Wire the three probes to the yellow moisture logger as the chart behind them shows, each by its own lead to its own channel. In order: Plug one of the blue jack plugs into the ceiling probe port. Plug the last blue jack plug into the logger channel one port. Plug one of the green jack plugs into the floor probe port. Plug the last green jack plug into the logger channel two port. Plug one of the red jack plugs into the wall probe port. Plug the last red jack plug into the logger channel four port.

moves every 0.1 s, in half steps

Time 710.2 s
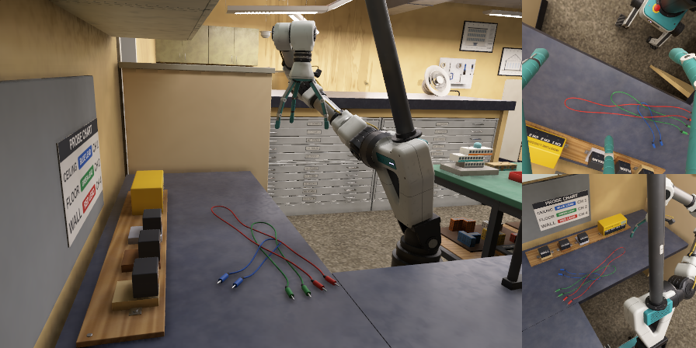C516 R534542564500600500517500401175t500404700i583548700m417548700e546511641

R503498498
B505500500
B518500500
B533500500
B545500500
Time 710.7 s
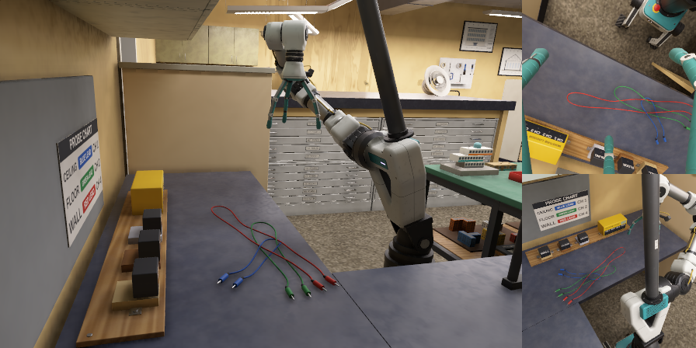C516 R525542562500600500517500401175t500404700i583548700m417548700e538511640

B550500500
B549500499
B540500500
B526500500
hold
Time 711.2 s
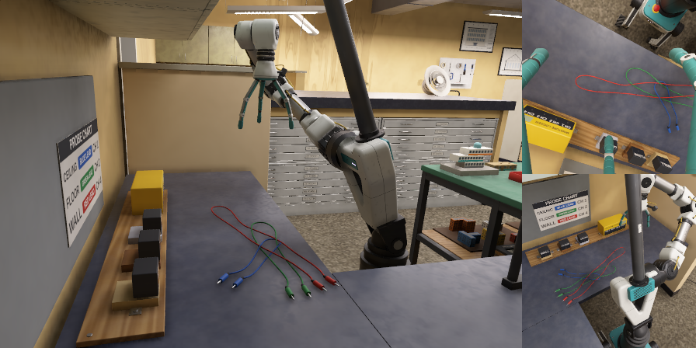C516 R504542559501600500517500401175t500404700i583548700m417548700e516511636

hold
hold
hold
hold
hold
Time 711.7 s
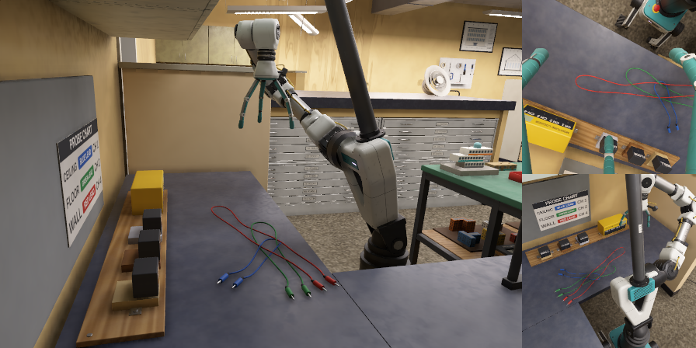C516 R505542559500600500517500401175t500404700i583548700m417548700e516511636

R501510477500498500500t500501500i499500500m501500500
R495524455500496500500t500507500i494497500m506497500
R491540427501488502500t500512500i490494500m510494500
R490550407499480503500t500511500i490494500m510494500
R488556397497474504500t500511500i491494500m509494500
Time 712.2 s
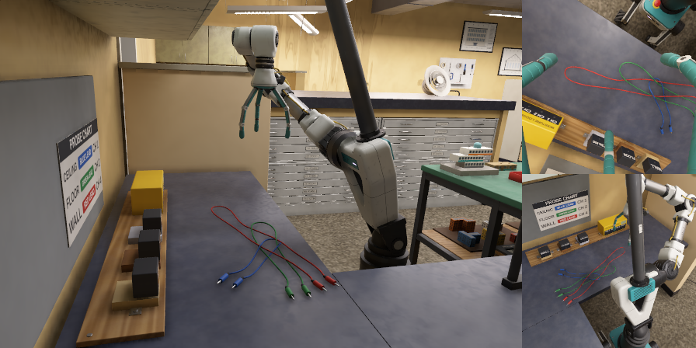C516 R503549546499600500525500403153t500417700i572541700m428541700e511509629

R488558392497472504500t500511500i491495500m509495500
R488560392497472504500t500511500i491495500m509495500e451502433
R489560394496472505500t500511500i490495500m509495500e455504431
R487560395495472503500t500511500i490494500m510495500e455510427
R486560393495470503500t500511500i491494500m510494500e452518426
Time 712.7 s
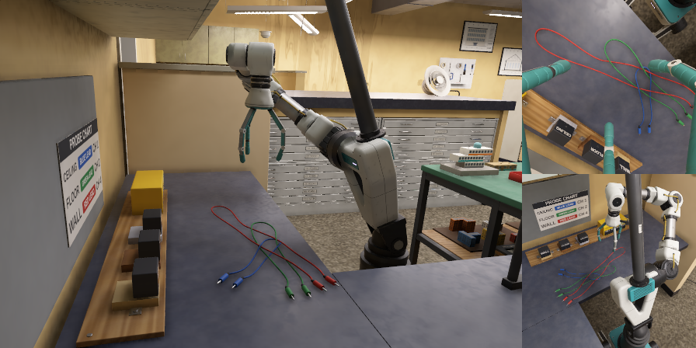C516 R499563522497600498546500411117t500436700i556533700m443533700e499509612

R486560393495470503500t500511500i490494500m510494500e454520418
R488558392495470503500t500511500i490494500m510494500e458522416
R489558394495472503500t500511500i490495500m510494500e463522417
R486560393495472503500t500512500i490494500m510494500
R485560394495470503500t500512500i490494500m510494500
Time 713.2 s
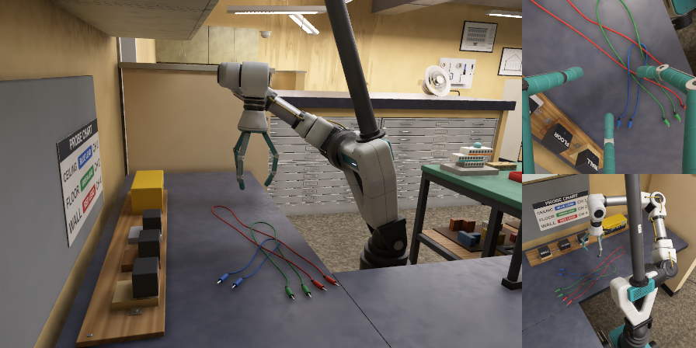C516 R495577498497600495565498424080t500455700i541523700m459523700e490512592

R487560395495470503500t500512500i490494500m510494500
R487560395495470503500t500512500i489494500m511494500
R486560393495472503500t500512500i489494500m511494500
R486560393495472503500t500513500i489494500m511494500
R486560393495472503500t500506500i489494500m511494500
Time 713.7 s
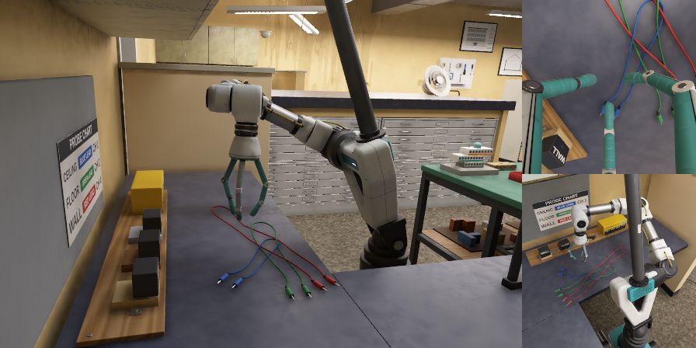C516 R491591474497600491580497441040t500475700i524514700m476514700e484520571

R487560395495472503500t500506500i495497500m505497500
R487564398495472503500t500502499m501499499
R488570404495472503500t500509498i492495497m508495497
R487572411495474503500t500501500i498499500m502499500
R491566427497482502500t500505499i493496498m506496499
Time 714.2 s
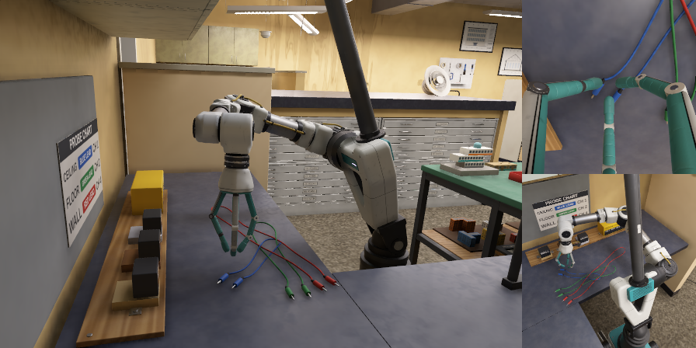C516 R487607452499599488591496459024t500482699i516509699m484509699e483532551

R494554444497490502500t500497501i503502501m497501501
R499532469m498501501
R499514487
hold
hold
hold
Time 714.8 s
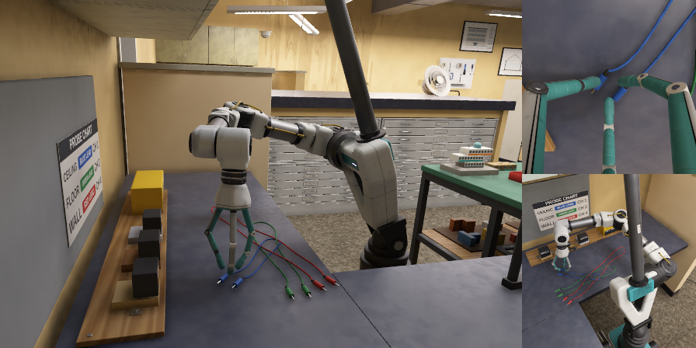C516 R486613446498599487592497462028t500480700i518510699m482510700e483537545

hold
hold
R503496498
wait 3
Rt500496500i490494500m510494500
hold
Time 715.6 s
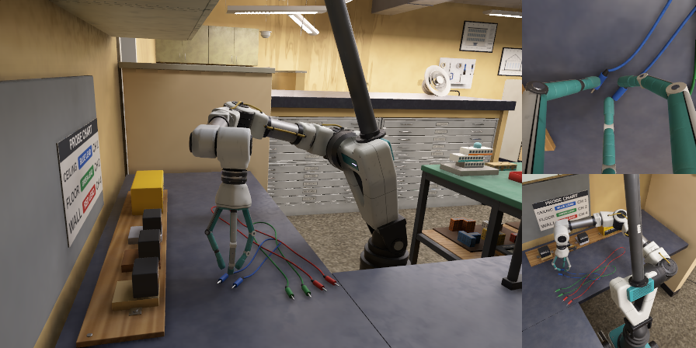C516 R487613446498599487592497462026t500479700i516509699m484509700e483536545

hold
hold
Rm501500500
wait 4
R501512502
R500528504500498500500
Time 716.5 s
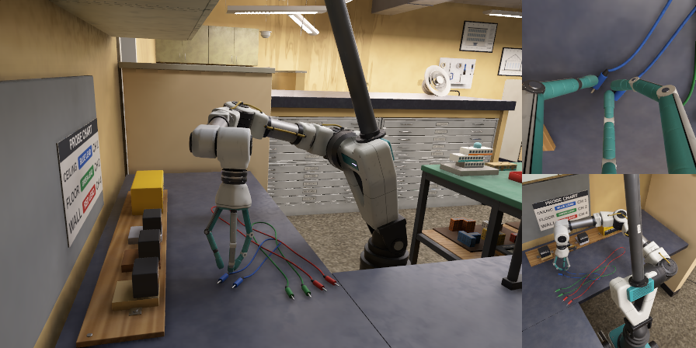C516 R487613446498599487592497462015t500476700i508505699m492504700e483537545

R500538504
R501534502
R502520499
R502508499
hold
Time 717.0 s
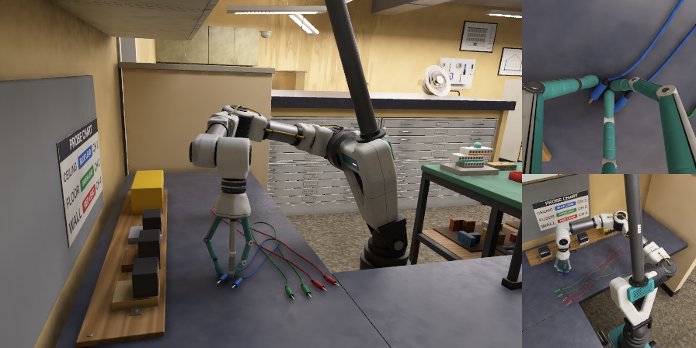C516 R486619447498599487593497463015t500476699i508505699m492504700e482540545

R502506499502500499500t500499501i499499501
Rt500498501
Rt500497502i500499502
Rt500502500i498499500m503498500
Rt500505500i496498500m505497500
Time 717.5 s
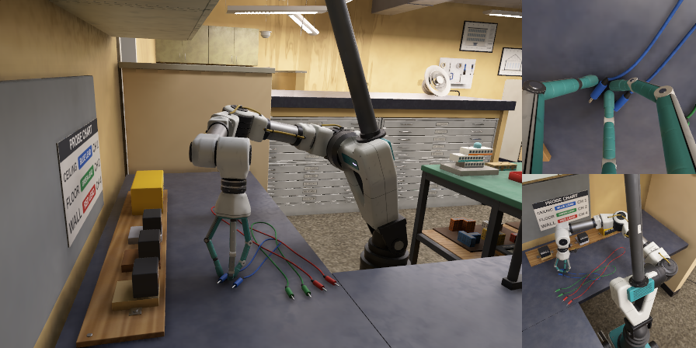C516 R486618447498599487593497463013t500476700i506504700m493504700e483540545

R502506499t500506500
Ri497498500
Rt500505500
R502508499t500506498i493496497m509495496
R502510499t500515494i481489490m521488489
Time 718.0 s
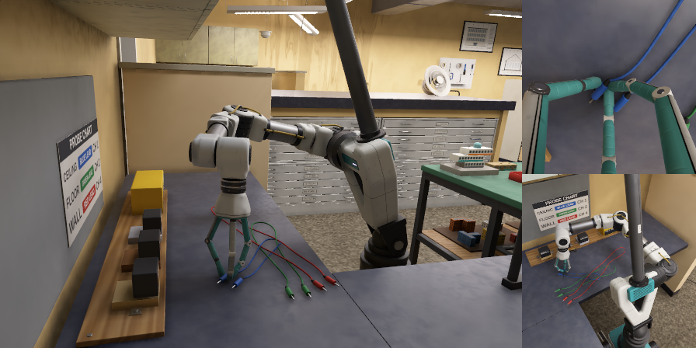C516 R486619447498599487593497463007t500481700i504502700m495503700e483540545

Rt500523491i470483483m532482482
Rt500524491i468482482m534481481
hold
hold
R502486499
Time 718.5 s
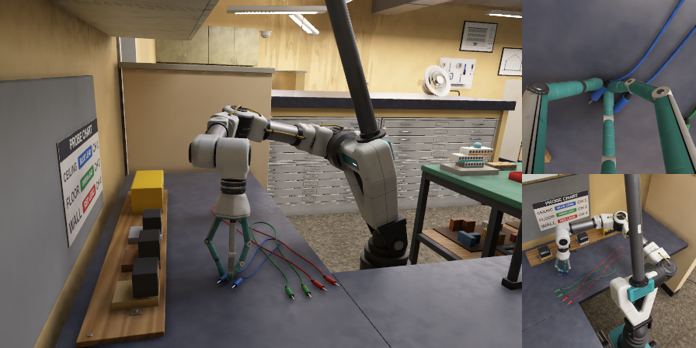C516 R486619447499599487593496463003t500484698i503501699m496502700e482540545

R500466504500502500500
R491442521500510500500t500520493i473485485m530484484
R481430545500518500500t500515495i478488489m524487488
R466442571500528500500
R457460588500536500500e489468584
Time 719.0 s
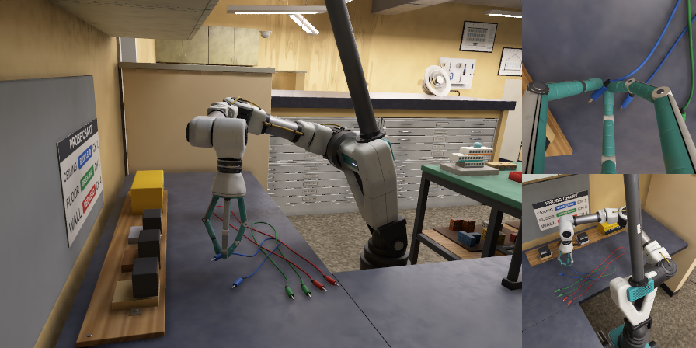C516 R482608456497599487587496451004t500483698i503501699m495502700e482534553

R453476597500540500500t500516495
R451480598502542499500
R451482598502542499500
R451482598502540499500
R451482598502540499500
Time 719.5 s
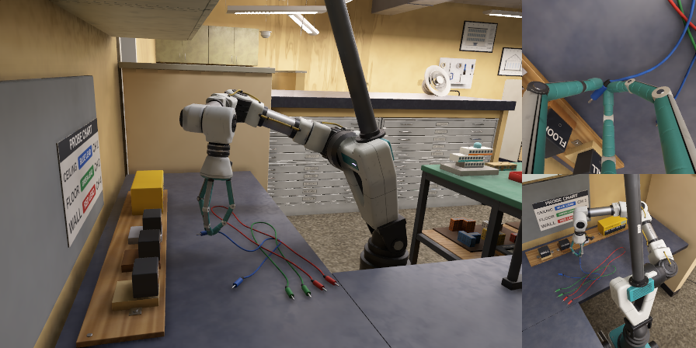C516 R470603479493599488567496426004t500483698i503501699m495502700e481529574

R451484598502540499500
R447488594503542501500
R439494584503542501500
R427508559500538500500
R417522532500534500500
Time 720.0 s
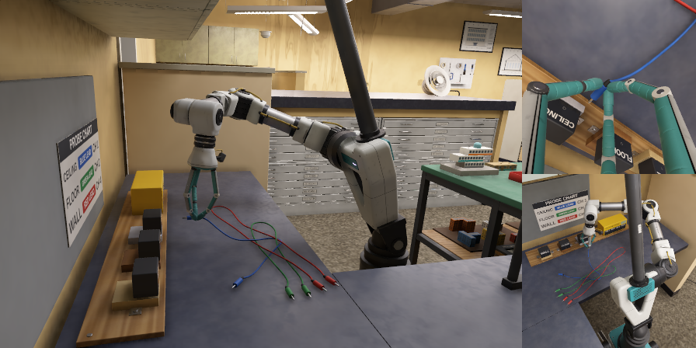C516 R458602497490599491544496410004t500483698i503501699m495502700e482528591

R425530510503522501500
R443528495503512501500
R467516491
hold
hold
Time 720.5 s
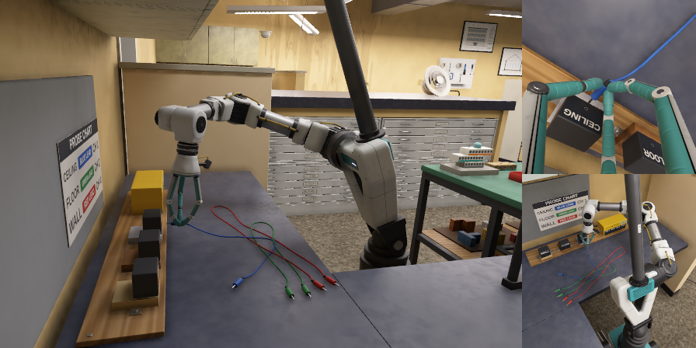C516 R446608498490599493534497406004t500483698i503501699m495502700e481532588

R503496498499500503500
hold
R502498499
hold
R499498498500498500500
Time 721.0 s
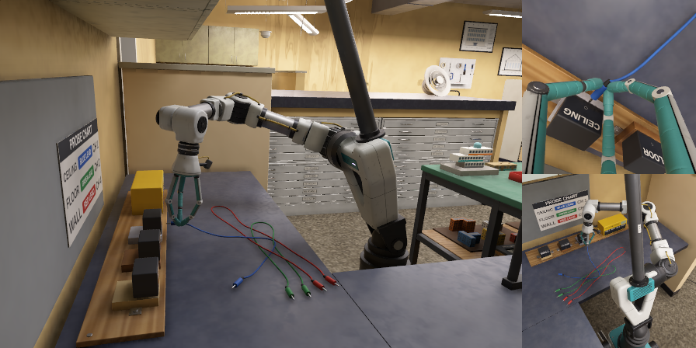C516 R446608498489599493534497406004t500483698i503501699m495502700e481532588

R492498498500492500500
R486498496500490500500
R488500495
R493500495
R495498496
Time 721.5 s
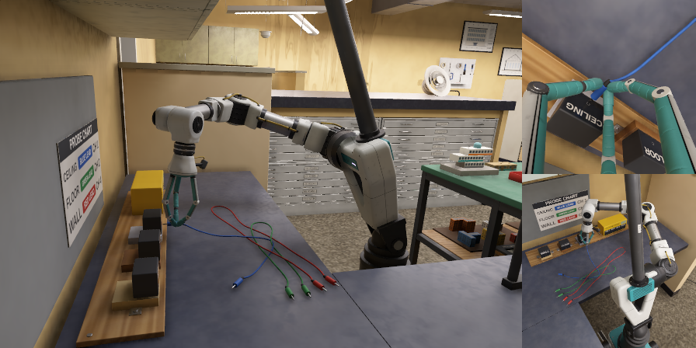C516 R443608497490599492538497408004t500483698i503501699m495502700e480533587

R495498496
R495498496
R496498497
hold
hold
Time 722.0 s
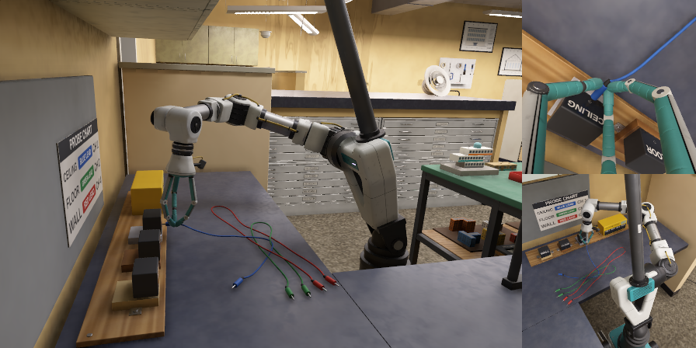C516 R442608497490599492538497408004t500483698i503501699m496502700e480533587

R495498498t500518494i475486486m528485485
R491496496t500521493i472484484m531483483
R491496496499498503500t500523492i469482482m533481481e500498496
R494496497498500505500
R502498499498500505500t500523491m533482481
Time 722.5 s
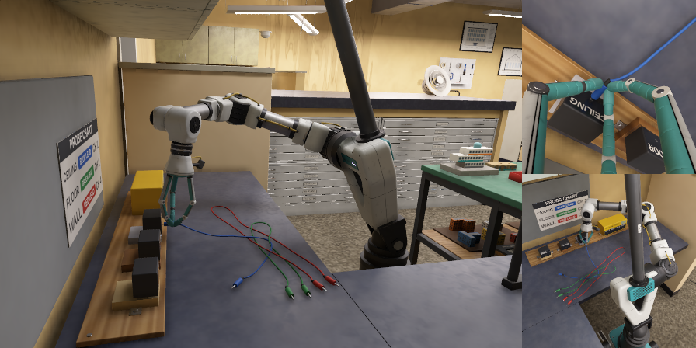C516 R441608497488599492539497408003t500484698i503501699m496501699e480532586

R504498500498500505500
R506498499
Rt500520494i472485485m529484484
Rt500515496i478488489m524487488
hold
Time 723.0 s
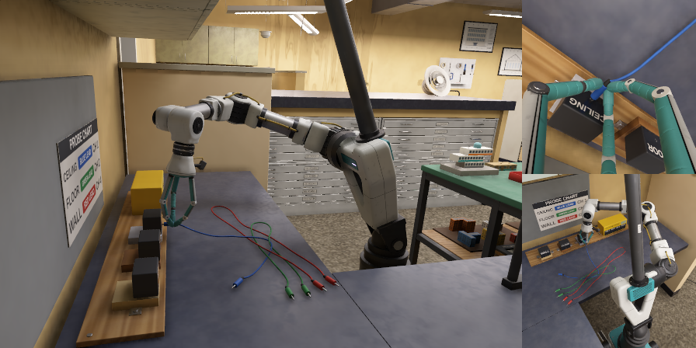C516 R441608497487599491539497408004t500483698i503501699m496502700e481532587

Rt500516495
Rt500491500i504503501m497503500
hold
Rt500492499
Rt500493500
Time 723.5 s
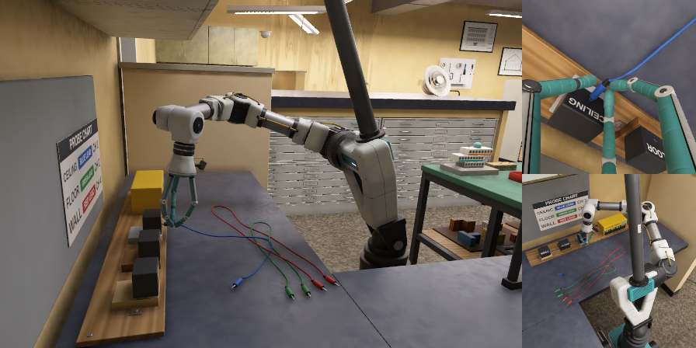C516 R442608497487599491539497408015t500474698i507504700m493504700e481532587

Rt500496501
Rt500498502
hold
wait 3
R508500502495512507500t500505500i495497500m505497500
R515504503489520513500
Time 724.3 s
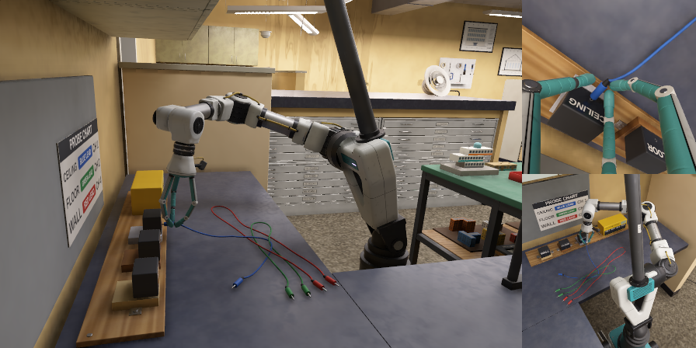C516 R441608497486598491537497407015t500472700i506503700m494504700e481531588

R519502505490518510500t500505500i495497500m505497500
R515502506494510506500t500505500i494497499m507497499
R509502504t500505500m504499498
Rt500505500m504499498
Rt500505500
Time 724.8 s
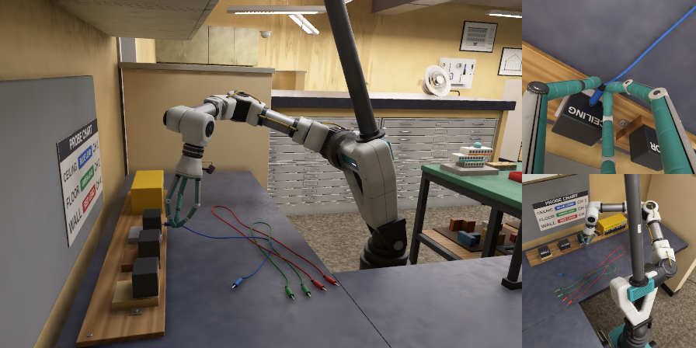C516 R443609498479597487530494405006t500481700i501500700m492502701e482530593

Rt500505500m505499498
R502498499t500504498i494496497m510496496
Rt500512496i483490492m521490491
R499496498t500519492i475485486m530485485
R499496498t500521492i472484484m532484484
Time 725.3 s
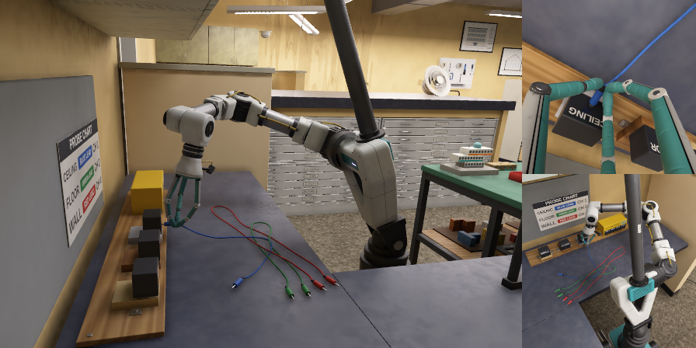C516 R443609498480597487530494405003t500484699i501500700m493502701e482530593

R495496496t500521492i471484484m531484484
R493496495
R487496493t500522492i469483482m532483482
R483494494
R480496493
